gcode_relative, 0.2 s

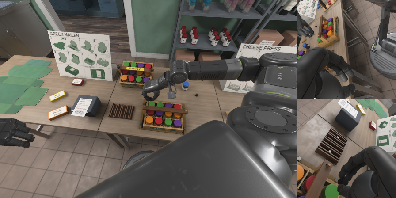R 353 -196 958, 2 2 -100, 59 81 2, 11, tips 15 32 125, 24 57 126, 6 59 125, -10 42 59, -22 41 53. L 334 320 1047, 0 0 -100, 33 94 0, 10, tips 15 -34 125, 24 -60 125, 6 -59 125, -10 -40 66, -21 -39 59. Base. Head -27 56. Camera 54 -32 1459, 50 -25 -83, -45 -89 0

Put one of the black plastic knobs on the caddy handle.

T1 G91 G1 X-11.7 Y26.6 Z0.2 A0.1 B0.0 C-4.9 S0.0
T1 M100 (thumb) 0.9 0.3 -0.1
T2 G91 G1 X0.0 Y0.0 Z0.0 A0.0 B0.0 C0.0 S10.3
